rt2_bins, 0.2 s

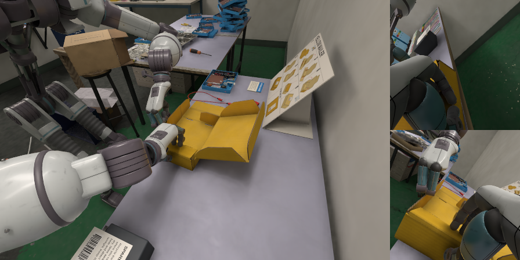R 645 -89 68, 0 31 -95, 5 95 31, 36, tips 21 30 153, 30 86 154, 6 87 154. L 545 42 43, 24 -2 -97, -8 100 -4, 0, tips 24 -45 133, 27 -71 135, 9 -54 93. Base. Camera 878 -413 533, -29 66 -70, 93 36 -5

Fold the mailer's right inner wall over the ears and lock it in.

0 128 128 131 135 128 128 183 128 128 128 128 128 128 128 128 128 127 128 128 128 128 128 255 128 128 128 128 128 128 128 128 128 128 128 128
